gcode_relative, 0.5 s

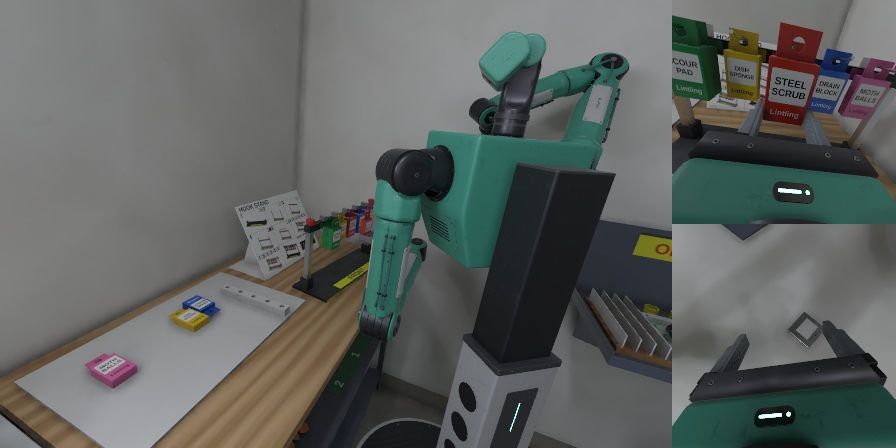R 362 -287 551, 25 -78 -58, 25 63 -74, 110. L 481 157 186, 74 67 1, 67 -74 0, 55. Base. Camera -608 605 608, 91 -27 -31, -25 -96 9

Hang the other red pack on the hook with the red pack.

T2 G91 G1 X13.0 Y14.2 Z-0.4 A-0.6 B0.1 C-0.8 S52.8
